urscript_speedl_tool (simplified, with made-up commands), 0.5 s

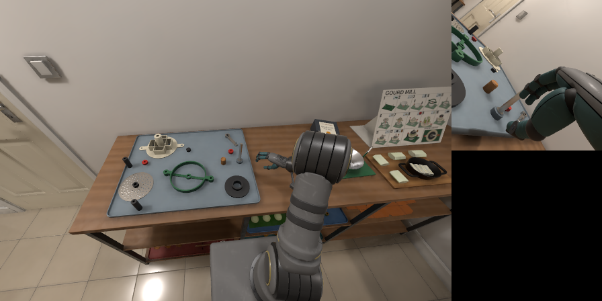R 158 565 451, -46 81 38, -70 -59 41, 36, tips 13 15 104, 20 64 105, 6 64 105. Base. Head -6 47. Camera 661, 0 73 68, 100 0 0

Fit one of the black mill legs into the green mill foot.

speedl(in_tool([0.120, 0.184, 0.077, 0.23, 0.21, -0.49]), a=5)
rq_move(142)
set_thumb([0.000, 0.000, 0.000])
set_index([0.000, 0.000, 0.000])
set_middle([0.000, 0.000, 0.000])
set_base([0.000, -0.001, 0.000])
set_head([0.00, 0.00])
